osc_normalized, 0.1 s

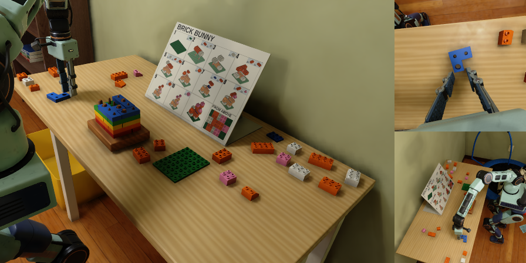R 362 518 32, -1 -1 -100, -19 98 -1, 37. Base. Camera -1 -557 539, 59 61 -53, 75 -66 7

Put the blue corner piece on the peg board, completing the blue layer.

[0.001, 0.002, -0.004, 0.000, 0.000, 0.000, 0.47, 0.000, 0.000, 0.000]
